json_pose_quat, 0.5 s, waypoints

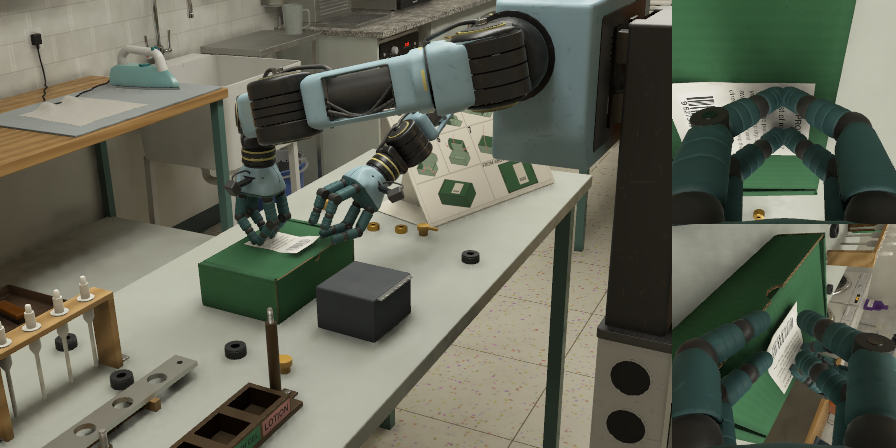R 432 71 111, 35 78 -53, 22 48 85, 18, tips 19 -17 131, 19 17 131, -19 17 131, -19 -17 131. L 541 113 94, 3 0 -100, 100 1 3, 0, tips 19 4 130, 19 -6 130, -19 -5 130, -19 5 130. Base. Camera -335 1255 662, 50 -79 -36, -85 -52 -4
{"right": {"position": [0.432, 0.071, 0.111], "rotation": [0.100, 0.183, 0.855, 0.475], "gripper": 0.018, "thumb": [0.019, -0.017, 0.131], "index": [0.019, 0.017, 0.131], "middle": [-0.019, 0.017, 0.131], "ring": [-0.019, -0.017, 0.131]}, "left": {"position": [0.541, 0.113, 0.094], "rotation": [0.009, 0.704, 0.710, 0.010], "gripper": 0.000, "thumb": [0.019, 0.004, 0.130], "index": [0.019, -0.006, 0.130], "middle": [-0.019, -0.005, 0.130], "ring": [-0.019, 0.005, 0.130]}, "base": [0.000, 0.000, 0.000]}

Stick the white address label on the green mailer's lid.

{"right": {"position": [0.433, 0.072, 0.111], "rotation": [0.100, 0.182, 0.855, 0.475], "thumb": [0.019, -0.018, 0.131], "middle": [-0.019, 0.018, 0.132]}, "left": {"position": [0.534, 0.117, 0.109], "rotation": [0.010, 0.704, 0.710, 0.009], "gripper": 0.070, "thumb": [0.019, 0.043, 0.132], "index": [0.019, -0.043, 0.131], "middle": [-0.019, -0.043, 0.132], "ring": [-0.019, 0.043, 0.132]}}
